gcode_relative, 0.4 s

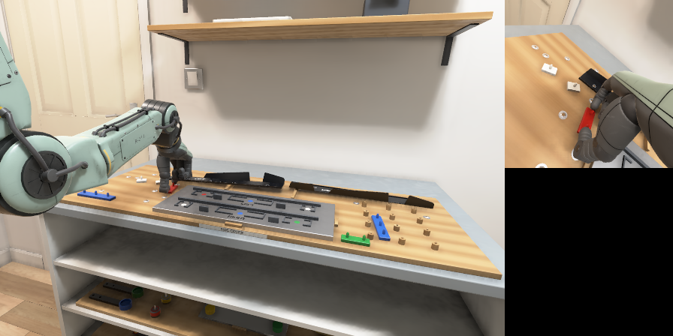R 581 264 20, 0 6 -100, 87 50 3, 25, tips 23 26 129, 22 87 130, 8 52 90, -13 48 80. Base. Camera 70 -389 312, 79 56 -27, 58 -81 3

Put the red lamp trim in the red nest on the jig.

G91 G1 X0.0 Y0.0 Z0.0 A0.0 B0.0 C0.0 S17.9
M100 (thumb) 0.1 0.2 -0.8
M100 (index) 0.7 -4.5 0.1
